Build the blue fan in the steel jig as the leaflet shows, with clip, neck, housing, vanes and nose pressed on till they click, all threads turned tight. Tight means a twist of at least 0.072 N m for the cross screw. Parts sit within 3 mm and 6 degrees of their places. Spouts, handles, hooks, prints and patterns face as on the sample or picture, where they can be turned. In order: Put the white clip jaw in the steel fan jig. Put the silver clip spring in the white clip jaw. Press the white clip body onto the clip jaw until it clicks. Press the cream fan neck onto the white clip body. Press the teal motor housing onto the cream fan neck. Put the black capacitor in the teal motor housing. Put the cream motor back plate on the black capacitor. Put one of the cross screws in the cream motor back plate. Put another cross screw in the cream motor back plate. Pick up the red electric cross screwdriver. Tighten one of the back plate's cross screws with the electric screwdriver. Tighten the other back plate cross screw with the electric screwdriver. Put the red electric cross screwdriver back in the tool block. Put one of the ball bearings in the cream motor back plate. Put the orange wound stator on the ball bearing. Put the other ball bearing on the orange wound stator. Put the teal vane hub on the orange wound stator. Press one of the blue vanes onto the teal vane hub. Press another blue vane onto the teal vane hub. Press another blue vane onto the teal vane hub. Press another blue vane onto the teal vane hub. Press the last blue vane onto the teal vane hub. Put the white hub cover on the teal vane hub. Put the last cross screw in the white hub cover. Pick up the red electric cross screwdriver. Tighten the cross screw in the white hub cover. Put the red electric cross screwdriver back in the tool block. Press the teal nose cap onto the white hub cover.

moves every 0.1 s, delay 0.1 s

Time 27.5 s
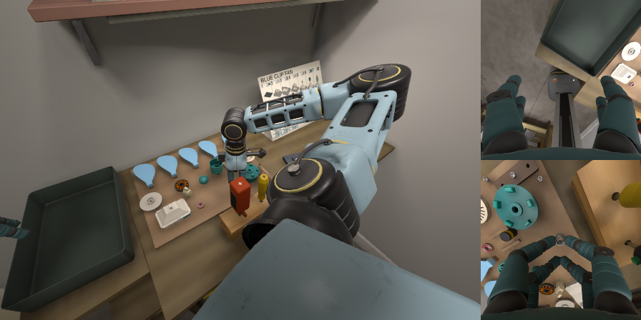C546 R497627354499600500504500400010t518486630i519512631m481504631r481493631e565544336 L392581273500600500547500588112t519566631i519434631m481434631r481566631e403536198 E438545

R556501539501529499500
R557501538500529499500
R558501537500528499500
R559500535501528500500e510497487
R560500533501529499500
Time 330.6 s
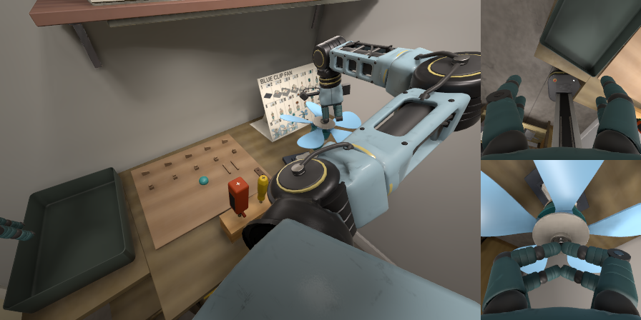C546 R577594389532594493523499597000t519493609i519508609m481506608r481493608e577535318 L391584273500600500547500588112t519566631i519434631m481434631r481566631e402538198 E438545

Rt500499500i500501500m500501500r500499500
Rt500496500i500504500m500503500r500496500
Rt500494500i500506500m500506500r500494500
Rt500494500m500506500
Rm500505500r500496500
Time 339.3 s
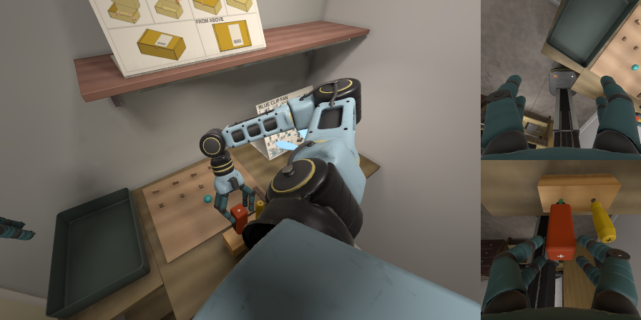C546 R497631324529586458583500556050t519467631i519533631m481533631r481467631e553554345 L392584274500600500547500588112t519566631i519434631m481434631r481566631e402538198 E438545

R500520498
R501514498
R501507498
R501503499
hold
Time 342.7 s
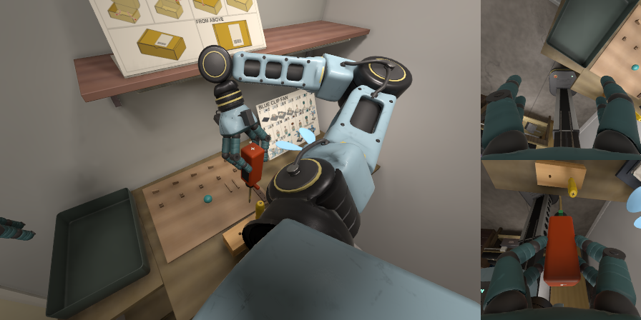C546 R507583332533586462575500566035t519475630i519526631m481526631r481475631e563540336 L392584273500600500547500588112t519566631i519434631m481434631r481566631e402538198 E438545

R551494544500493499500e507455468
R551495545501493499500e499458472
R552495545501493499500e495465478
R552495545501493499500e496479487
R553495545501493499500e498492495
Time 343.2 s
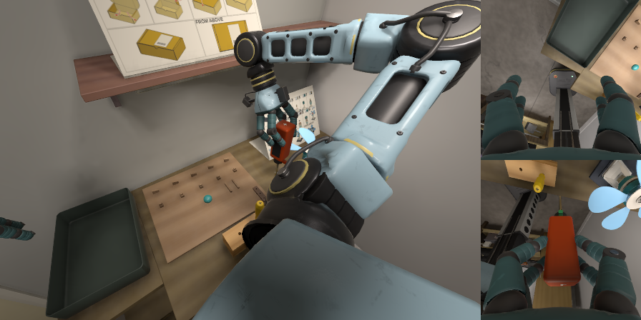C546 R528580351537586465568501573035t519475630i519526631m481526631r481475631e567521322 L392584274500600500547500588112t519566631i519434631m481434631r481566631e402538198 E438545

R553496545501492499500e495493499
R553496545502492499500t500532485i500450466m500450466e493494502
R553495544502493499500
R553495544502493499500
R552496543501493499500
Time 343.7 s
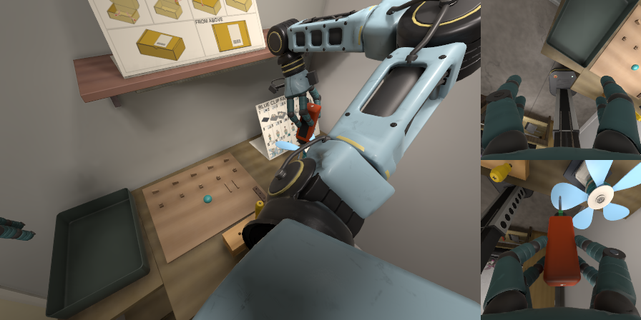C546 R550578371540586470560500580035t519475630i519526631m481526631r481475631e565518321 L391584273500600500547500588112t519566631i519434631m481434631r481566631e402538198 E438545

R550497541501494498500
R541499534501495498500
R531501524
R519501513
R510500505
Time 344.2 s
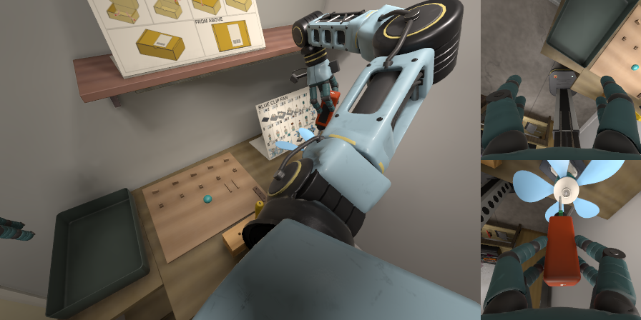C546 R569578388543586473554500584035t519475630i519526631m481526631r481475631e562523328 L391584273500600500547500588112t519566631i519434631m481434631r481566631e402538197 E438545

hold
hold
hold
hold
R500500498501500501500
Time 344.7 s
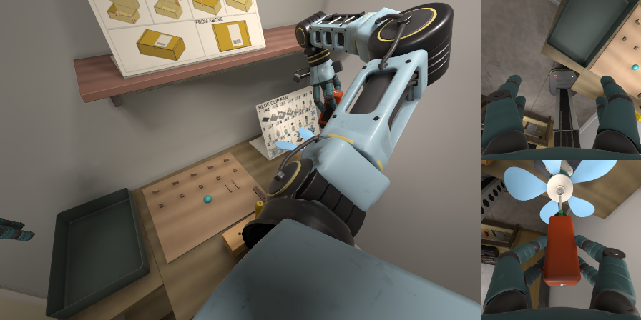C546 R572578390544586474553499585035t519475630i519526631m481526631r481475631e562524329 L391584273500600500547500588112t519566631i519434631m481434631r481566631e402538198 E438545

R500502498501500502500
R499504498502500503500
R499504498501500502500
R500504498
R500504498
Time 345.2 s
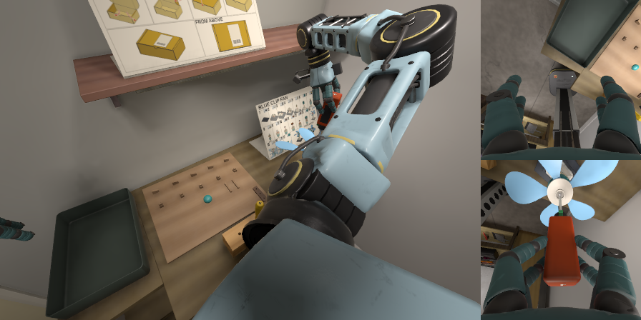C546 R571580390542587475553499585035t519475630i519526631m481526631r481475631e563524328 L391584273500600500547500588112t519566631i519434631m481434631r481566631e402538198 E438545

R500503498
R500503498
R500502498
R500502498
R501498498
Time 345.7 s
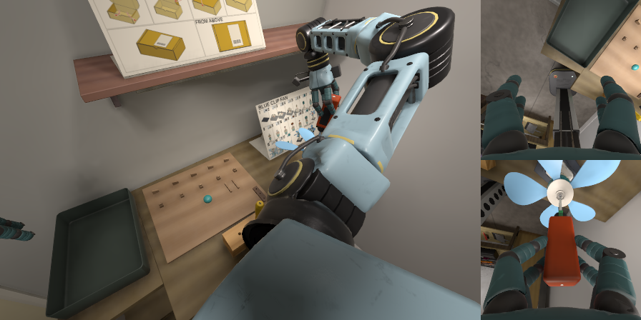C546 R571582390542587475553499585035t519475630i519526631m481526631r481475631e563525329 L391584273500600500547500588112t519566631i519434631m481434631r481566631e402538198 E438545

R501498499
hold
hold
hold
hold
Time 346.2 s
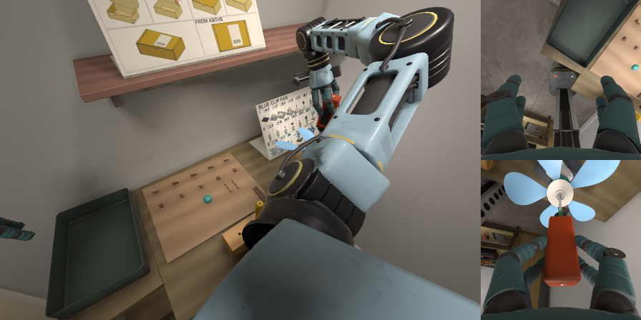C546 R571582390542587475553499585035t519475630i519526631m481526631r481475631e563525329 L391584273500600500547500588112t519566631i519434631m481434631r481566631e402538198 E438545

R500499498
R500500498
R500502498
R500503498
hold
R501503499
hold
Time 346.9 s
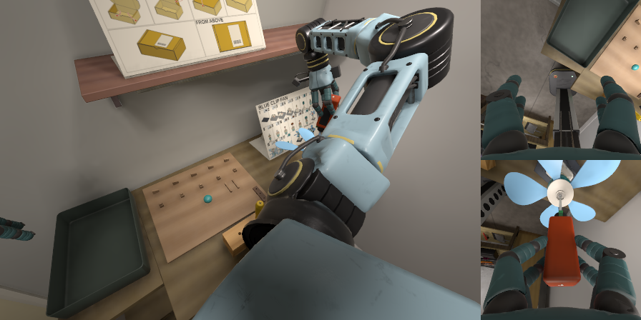C546 R571582390542587475553498584035t519475630i519526631m481526631r481475631e563525330 L392584274500600500547500588112t519566631i519434631m481434631r481566631e402538198 E438545

R501504499
R501504499
hold
hold
R501503500
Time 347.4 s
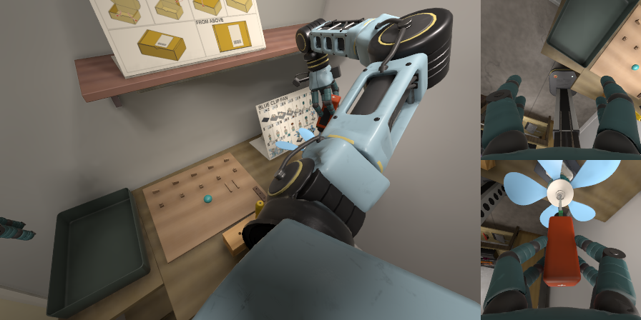C545 R572582391542587475553498584035t519475630i519526631m481526631r481475630e563525330 L392584274500600500547500588112t519566631i519434631m481434631r481566631e402538199 E438545

hold
R500504500
hold
R500503498
hold
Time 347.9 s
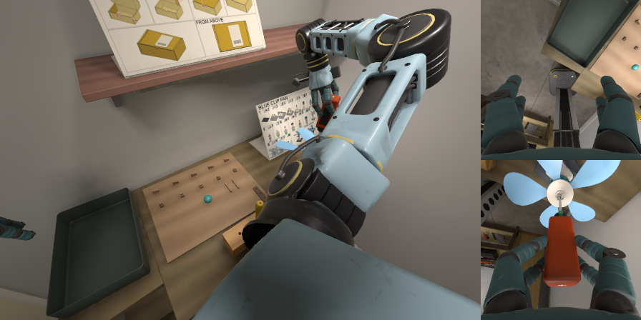C546 R572582391542587475554499584035t518475630i519526631m481526631r481475630e563525330 L392584274500600500547500588112t519566631i519434631m481434631r481566631e402538199 E438545

R501503498
R501504498
hold
R501503499t500531486i500450465m500450465r500548469
hold
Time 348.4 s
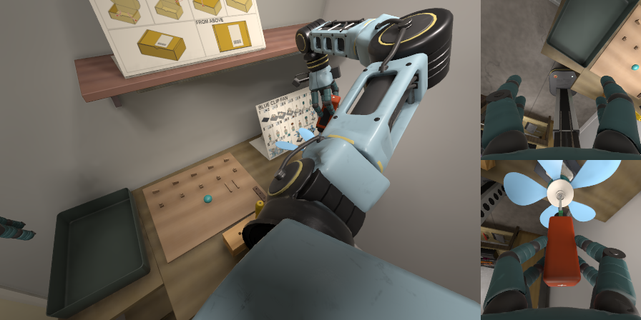C546 R572582390542587475553498585035t518475630i519526631m481526631r481475630e563525329 L392584274500600500547500588112t519566631i519434631m481434631r481566631e402538199 E438545

R502504500
R501504500500501500500
hold
R500503499
R500503499
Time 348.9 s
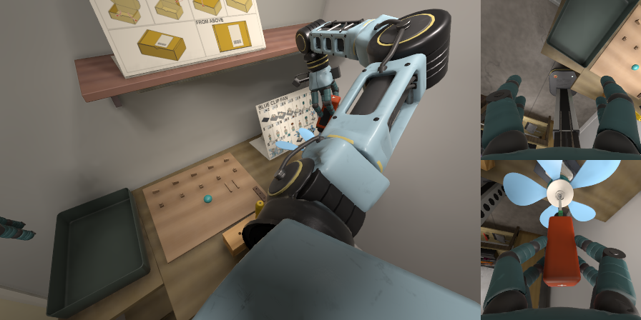C545 R572582391542587475554498584035t518475630i519526631m481526631r481475630e563525330 L392584274500600500547500588112t519566631i519434631m481434631r481566631e402538199 E438545

hold
R500504499
R501504498
hold
R501503499500500501500
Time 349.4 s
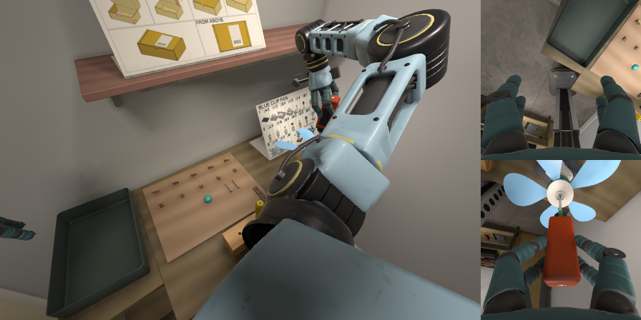C546 R571583391542587475554498584035t518475630i519526631m481526631r481475630e563525330 L392584274500600500547500588112t519566631i519434631m481434631r481566631e402538199 E438545

hold
R501504499
hold
hold
hold
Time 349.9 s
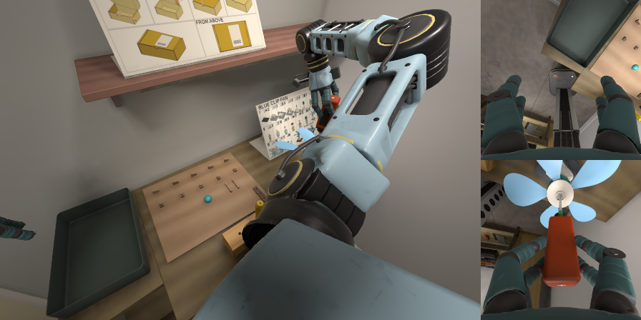C546 R572583391541587475554499584035t518475630i519526631m481526631r481475631e563525330 L392584274500600500547500588112t519566631i519434631m481434631r481566631e402538199 E438545

hold
hold
hold
R501504499
hold
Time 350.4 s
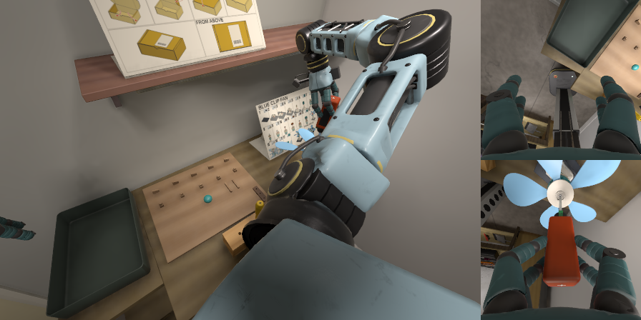C546 R572583391541587475554499584035t518475630i519526631m481526631r481475631e563525330 L392584274500600500547500588112t519566631i519434631m481434631r481566631e402538199 E438545

hold
hold
hold
hold
R500504499
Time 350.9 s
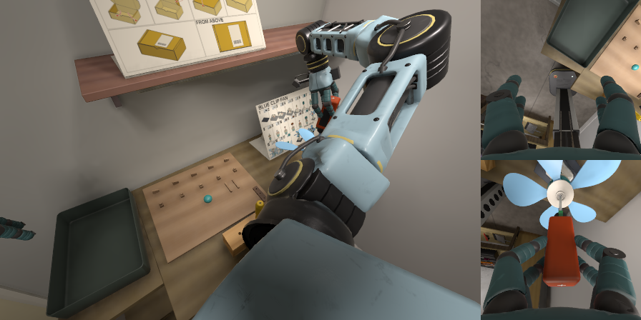C546 R572583391541587475554499584035t518475630i519526631m481526631r481475631e563525330 L392584274500600500547500588112t519566631i519434631m481434631r481566631e402538199 E438545

R500504499500501500500
hold
R501504499
hold
hold
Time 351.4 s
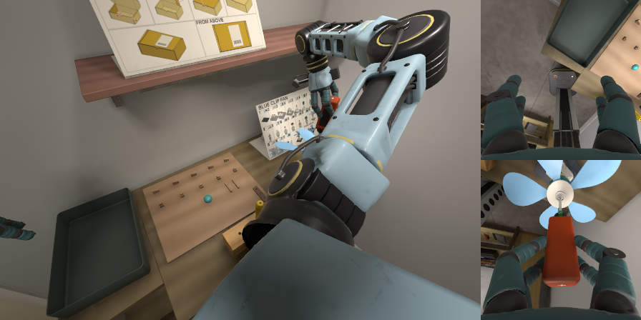C545 R572583391542587475554499584035t518475630i519525631m481526631r481475630e563525330 L392584274500600500547500588112t519566631i519434631m481434631r481566631e402538199 E438545

R501503499500499501500i500452467
R501502499500497501500
R501501499501496500500
R501500498501495500500
R501499498501495500500
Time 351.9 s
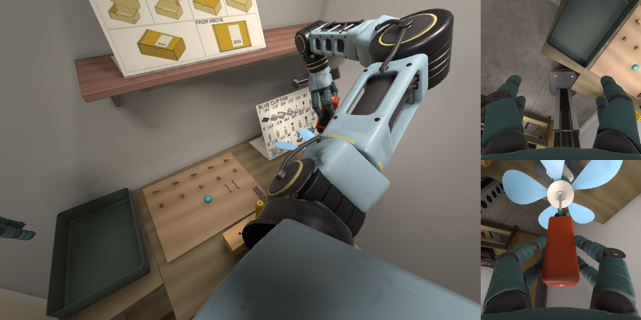C546 R572583391543587476550499587035t518474630i519525630m481525630r481475631e564525329 L392584274500600500547500588112t519566631i519434631m481434631r481566631e402538198 E438545

R501498498500495500500
R500498498500495500500
R500497498500495501500
R500496498501496501500
R500495498501497500500
